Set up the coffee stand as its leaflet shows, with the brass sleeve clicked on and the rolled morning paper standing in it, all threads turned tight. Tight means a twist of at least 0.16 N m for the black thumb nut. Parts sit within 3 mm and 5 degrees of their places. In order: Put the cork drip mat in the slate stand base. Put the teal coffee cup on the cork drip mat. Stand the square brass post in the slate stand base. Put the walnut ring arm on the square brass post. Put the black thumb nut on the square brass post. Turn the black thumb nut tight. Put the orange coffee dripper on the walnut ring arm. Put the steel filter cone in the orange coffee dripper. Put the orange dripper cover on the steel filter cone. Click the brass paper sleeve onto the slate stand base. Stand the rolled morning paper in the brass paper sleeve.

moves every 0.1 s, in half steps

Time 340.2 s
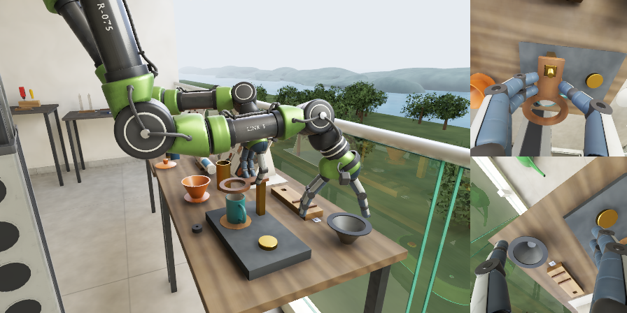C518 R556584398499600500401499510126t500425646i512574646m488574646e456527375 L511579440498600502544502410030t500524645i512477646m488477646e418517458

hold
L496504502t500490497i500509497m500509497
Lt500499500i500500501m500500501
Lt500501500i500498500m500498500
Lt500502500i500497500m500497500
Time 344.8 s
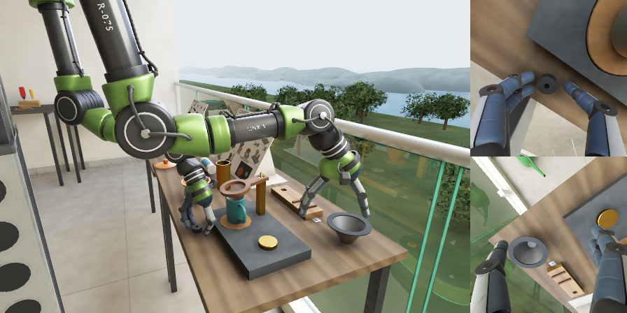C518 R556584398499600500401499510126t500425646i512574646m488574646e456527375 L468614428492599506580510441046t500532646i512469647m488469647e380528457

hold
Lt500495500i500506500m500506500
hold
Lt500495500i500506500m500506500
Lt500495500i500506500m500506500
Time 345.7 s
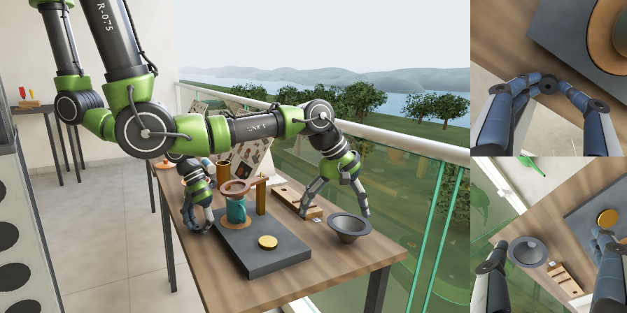C518 R556584398499600500401499510126t500425646i512574646m488574646e456527375 L468614428492599506580510441025t500522646i512480647m488481647e380528457

Lt500498499i500502499m500502499
Lt500494498i500505498m500504498
Lt500490496i500508497m500506497
Lt500491497i500507498
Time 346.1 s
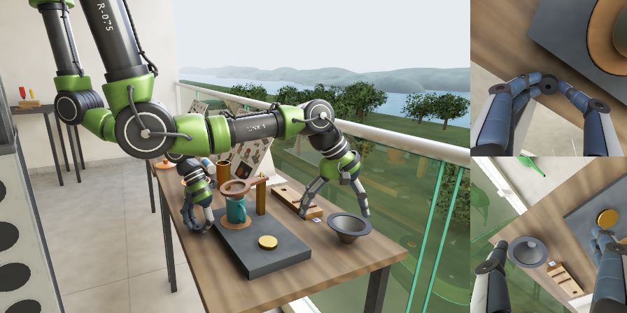C518 R556584398499600500401499510126t500425646i512574646m488574646e456527375 L468614428492599506580510441023t500521645i512481647m488482646e380528457

L498492500
L498482500i500507498
L498470500
L498458500
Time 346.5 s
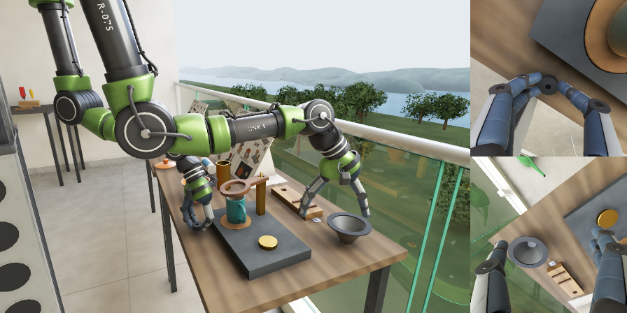C518 R556584398499600500401499510126t500425646i512574646m488574646e456527375 L468611428492599506580510441023t500521645i512481647m488482646e379528458

L500442502
L502424502
L506404503
L510386503
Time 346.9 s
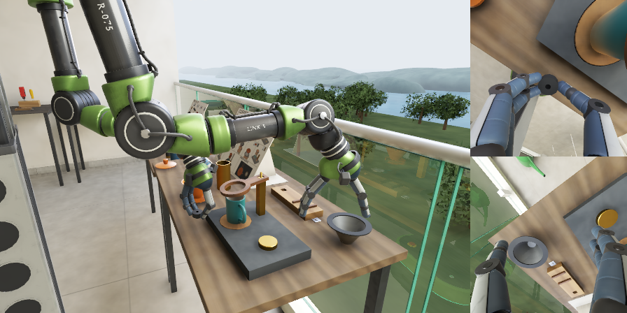C518 R556584398499600500401499510126t500425646i512574646m488574646e456527375 L469599429492600506580510441023t500521645i512481647m488482646e377528458

L521372506
L531366508500498500500t500491497i500509497m500507498
L545368512t500490497
L559376515t500489497i500510497m500508498
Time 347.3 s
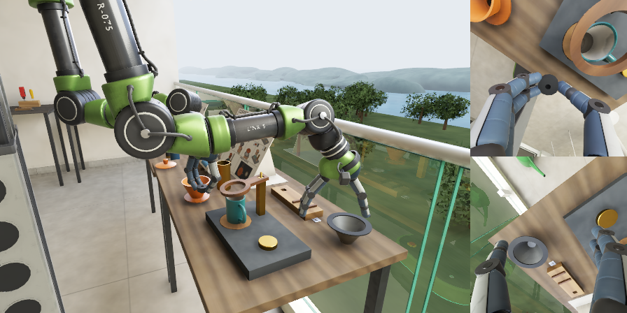C518 R556584398499600500401499510126t500425646i512574646m488574646e456527375 L475579430492600506580510441023t500521645i512481647m488482646e380528458

L578390520500498502500
L594406524500496502500
L609426529
L621444532
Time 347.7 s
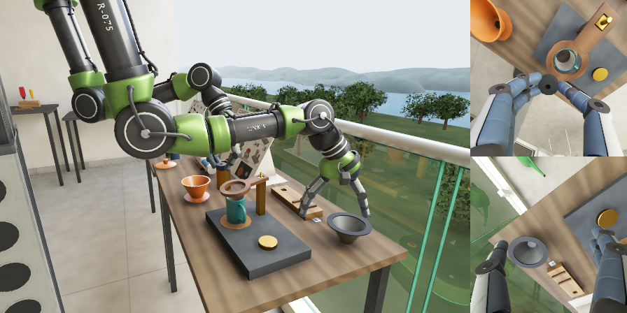C518 R556584398499600500401499510126t500425646i512574646m488574646e456527375 L490565434491599506581510442022t500521645i512481647m488482647e394526455

L621460532
L613472529
L596482526
L578490522500498498500
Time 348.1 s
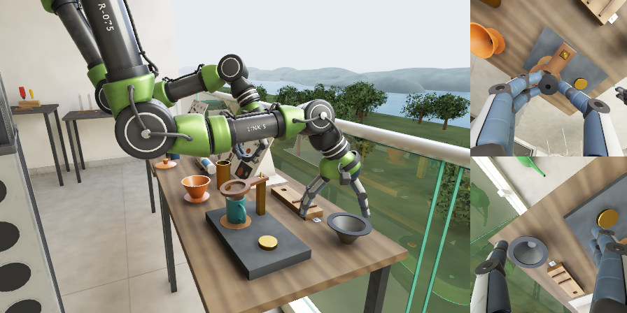C518 R557584398499600500401499510126t500425646i512574646m488574646e456527375 L507561438491599506581511443022t500521645i512481647m488482647e412520455

L560498517
L543506513
L529514508
L516518505
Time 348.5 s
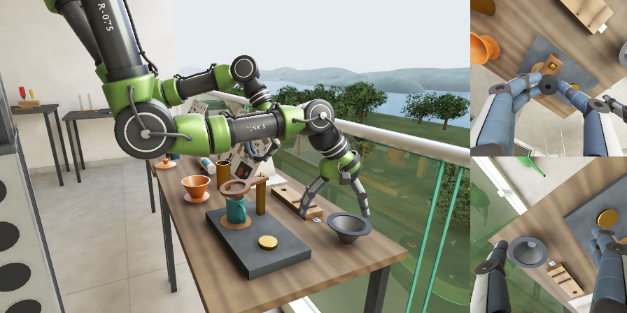C518 R556584398499600500401499510126t500425646i512574646m488574646e456527375 L515562440491599505582510443022t500521645i512481647m488482647e419516455

L506516503
hold
hold
hold
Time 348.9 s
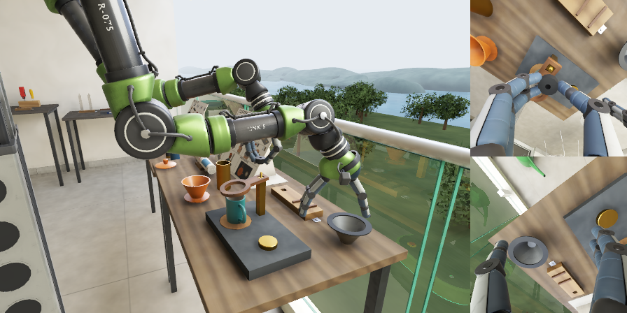C518 R556584398499600500401499510126t500425646i512574646m488574646e456527375 L516564440491599505582510443022t500521645i512481647m488482647e420516455

hold
L498498500
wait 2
L498500502
L498504504
L500508506
L501510508
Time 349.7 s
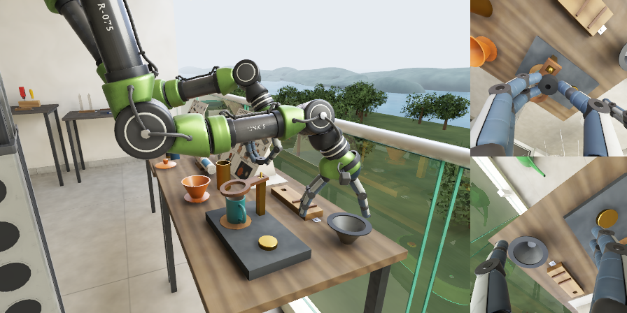C518 R556584398499600500401499510126t500425646i512574646m488574646e456527375 L516564441492599505582510443022t500521645i512481647m488482647e420516455

L501512508
L501512508
L500512506
L498512504
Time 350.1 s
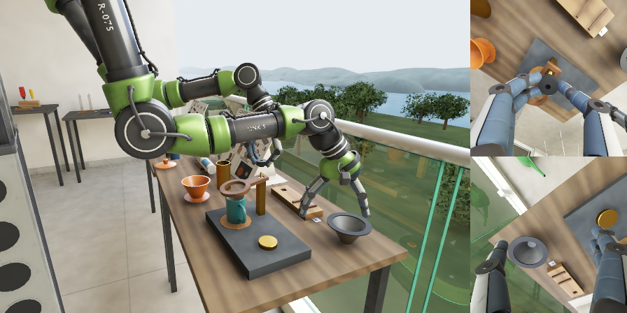C518 R556584398499600500401499510126t500425646i512574646m488574646e456527375 L517567442492599505582510443022t500521645i512481647m488482647e420516455

L498512502502500500500
L496512500
L498512500
L498514500
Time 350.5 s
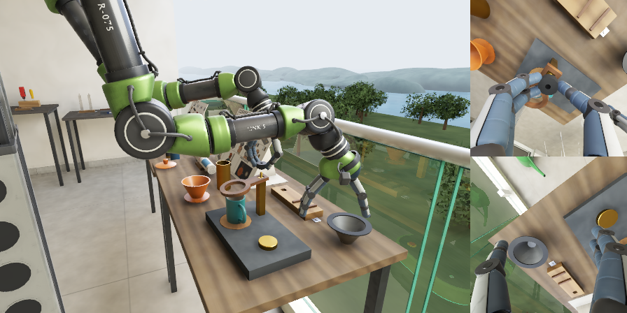C518 R556584398499600500401499510126t500425646i512574646m488574646e456527375 L517569442491599506582511443022t500521645i512481647m488482647e421516455

L496514500
L496514500
L496514500
L496514500
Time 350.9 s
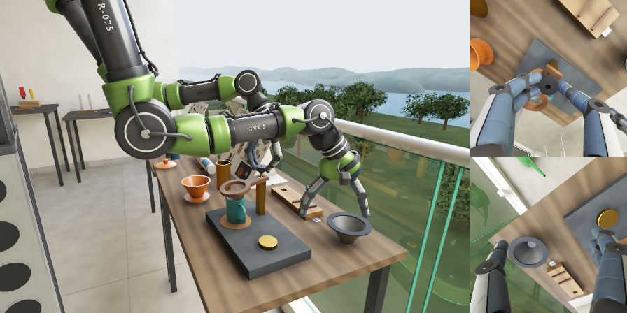C518 R556584398499600500401499510126t500425646i512574646m488574646e456527375 L517571442491599506582511443022t500521645i512481647m488482647e420516455

L498514500
L498514500
L496514500
L496512500
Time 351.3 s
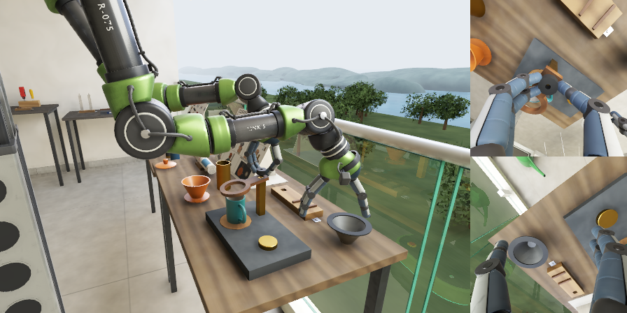C518 R556584398499600500401499510126t500425646i512574646m488574646e456527375 L517574442491599506582511443022t500521645i512481647m488482647e420516455

L496510500
hold
L496498500
hold
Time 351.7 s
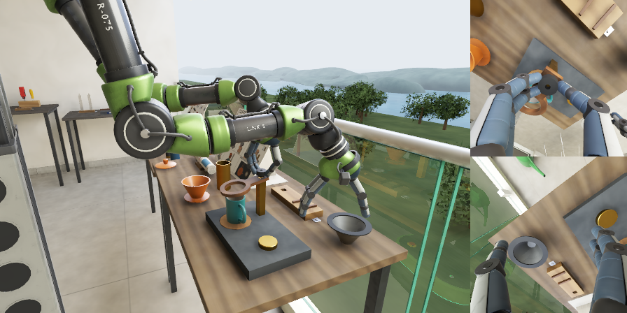C518 R556584398499600500401499510126t500425646i512574646m488574646e456527375 L517574442492599506582510443022t500521645i512481647m488482647e420516455

hold
hold
hold
hold
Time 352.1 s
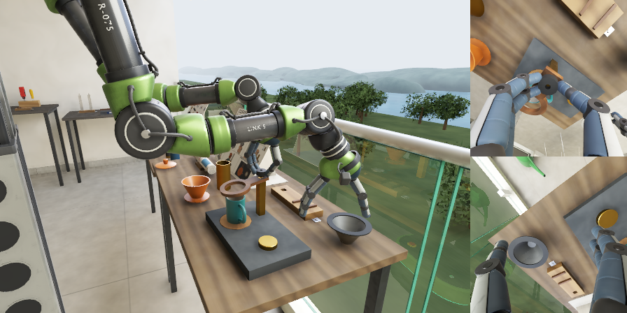C518 R556584398499600500401499510126t500425646i512574646m488574646e456527375 L516574442491599506582511443022t500521645i512481647m488482647e420516455

L498498500500524500500t500488496i500511496m500510496
L498498500500550500500t500487495i500512496m500511496
L498498500500580500500
L496498500498600500500
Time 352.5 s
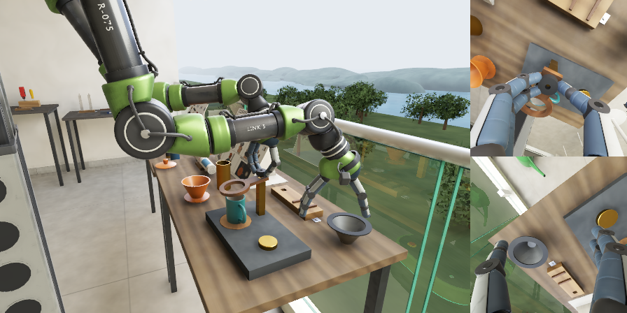C518 R556584398499600500401499510126t500425646i512574646m488574646e456527375 L516574442493599509564511424022t500521645i512481647m488483646e422515456

L496498500498614500500
L496498500498620500500
L498498500498624500500
L496498500498624500500
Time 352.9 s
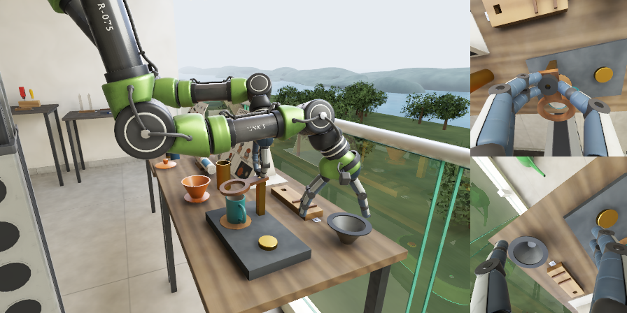C518 R556584398499600500401499510126t500425646i512574646m488574646e456527375 L516574442500599511505511401022t500521645i512481647m488483646e428511457

L496498500498624500500
L496498500498624500500
L496498500500624502500
L496498500500622502500
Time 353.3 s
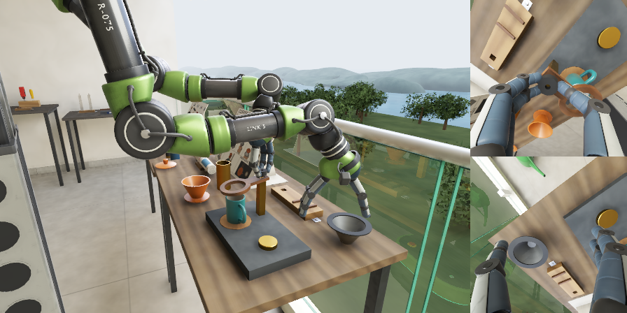C518 R556584398499600500401499510126t500425646i512574646m488574646e456527375 L516574442507599508443511419022t500521645i512481647m488483646e436505456

L494498500500612502500
L494498500500594502500
L494498500500564502500
hold
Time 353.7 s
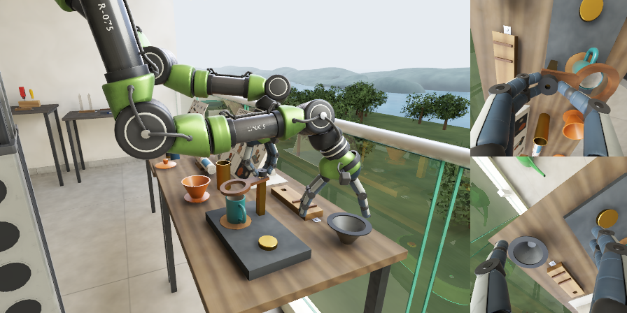C518 R556584398499600500401499510126t500425646i512574646m488574646e456527375 L516574442509599504412510454022t500521645i512481647m488483646e442499454

hold
hold
hold
hold
L498496500500498498500t500490497i500509497m500508497
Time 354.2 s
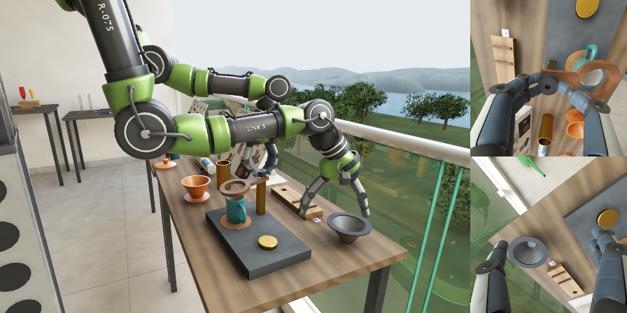C518 R556584398499600500401499510126t500425646i512574646m488574646e456527375 L516574442509600504410510458022t500521645i512481647m488483646e442499454

L498494500502494498500t500497499i500503499m500503499
L498494500502484498500t500501500i500499500m500499500
L498494500500472498500t500502500i500498500m500498500
L498496498500448498500t500503500i500497500m500497500
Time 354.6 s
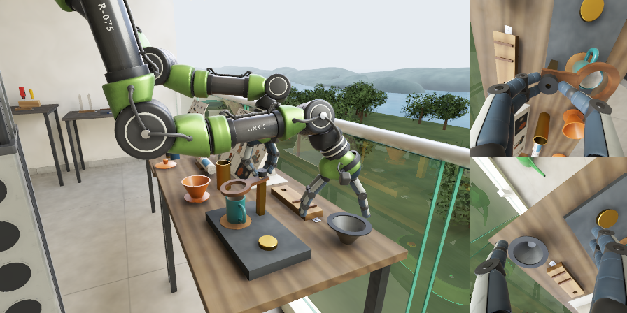C518 R557584398499600500401499510126t500425646i512574646m488574646e456527375 L517574442510599505415511449027t500523645i512479647m488481647e441500454

L496496500500424500500t500503500i500496500m500496500
L496498500500400500500t500506500i500493500m500492500
L498498500500382500500t500507500i500495500
L496500500498372500500t500504500
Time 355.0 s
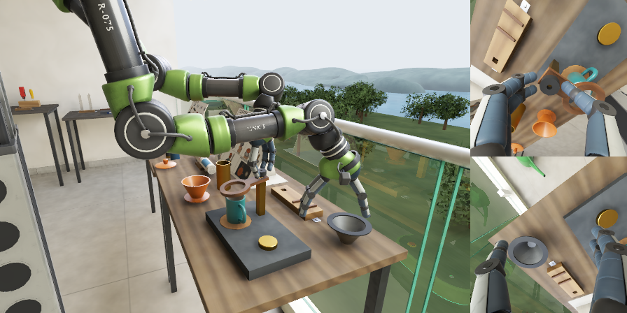C518 R556584398499600500401499510126t500425646i512574646m488574646e456527375 L517574442506599511452512413040t500530645i512473647m488474647e437504456

L496498498498366498500t500500501
L496498498498364498500t500498500
L498498498498364498500
L498498498498364498500
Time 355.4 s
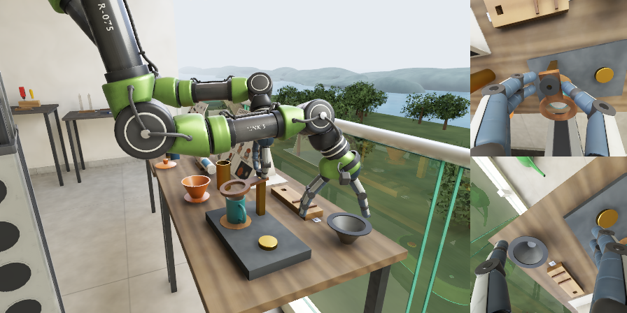C518 R556584398499600500401499510126t500425646i512574646m488574646e456527375 L517574442497599512522512403039t500529645i512473647m488472647e429511457

L498498498498366498500
L498498498498366498500
L498498500498368498500
L500496500500382496500
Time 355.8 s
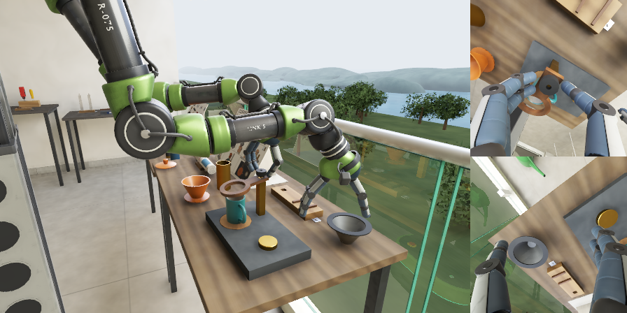C518 R556584398499600500401499510126t500425646i512574646m488574646e456527375 L516574443490599507581512442039t500529645i512473647m488472647e422515456

L500496498500402496500
L500496498500436496500
hold
L498500500500486500500
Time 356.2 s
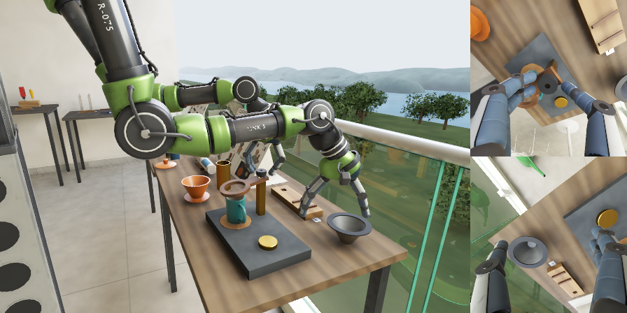C518 R556584398499600500401499510126t500425646i512574646m488574646e456527375 L517574442490599503596511473039t500529645i512473647m488472647e419516454

hold
hold
L496498500
Lt500496500i500505500m500504500
Li500506500m500505500
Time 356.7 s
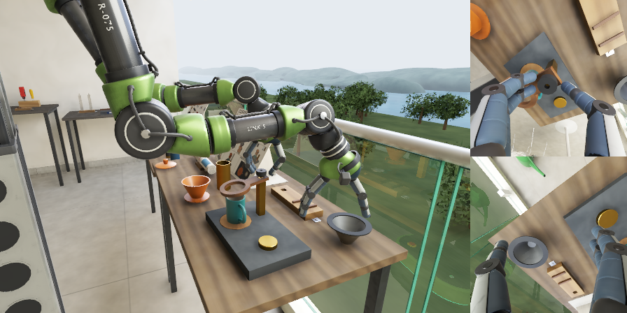C518 R556584398499600500401499510126t500425646i512574646m488574646e456527375 L517574442489599503596511475038t500528645i512474647m488473647e420516454

Lt500496500m500505500
Lt500496500i500506500m500505500
Lt500496500i500506500m500505500
Lt500496500i500506500m500505500
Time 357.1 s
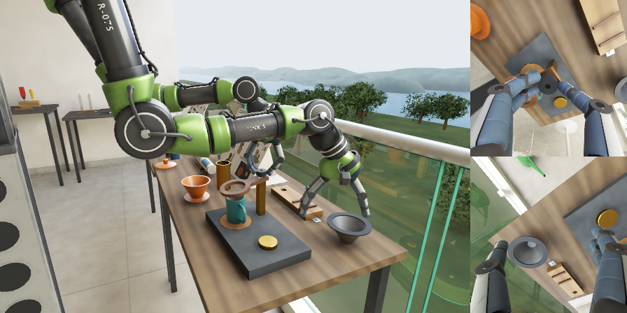C518 R556584398499600500401499510126t500425646i512574646m488574646e456527375 L517574442489599503596511475026t500523645i512480647m488479647e420516454

Lt500501500i500500499m500505500
Lt500497499i500504498m500502499
Lt500492497i500508497m500505498
Lt500487496i500511497m500508497
L498498500500504498500t500490497i500508498m500506498
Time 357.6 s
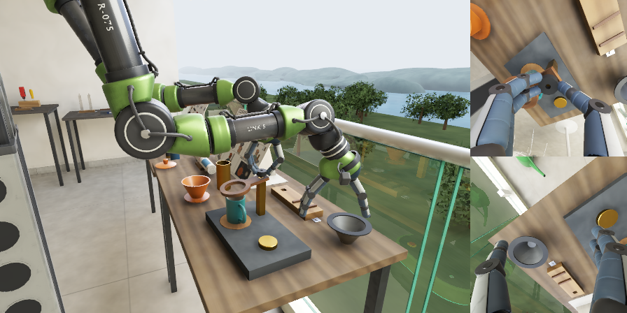C518 R556584398499600500401499510126t500425646i512574646m488574646e456527375 L517574442489599503596511474023t500521645i512481647m488481646e420516454

L496498498500522498500i500508498m500506498
L494498498500548498500i500509497m500507498
L492498499500584500500
L494500498500616500500t500490497
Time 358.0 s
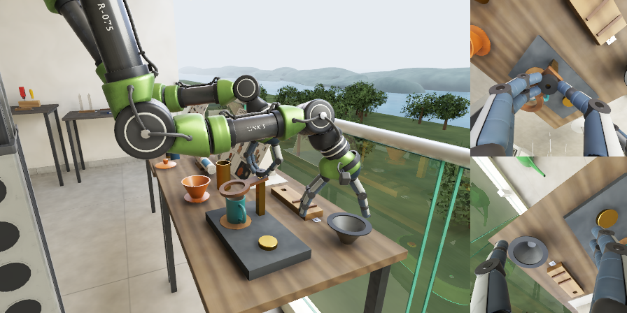C518 R556584398499600500401499510126t500425646i512574646m488574646e456527375 L516574442491599506585511449023t500521645i512481647m488482646e420516455

L496500498500636500500
L496500498498646500500i500510497
L498498498498648500500t500488496i500511497m500508497
L496498500498650500500t500487496m500509497
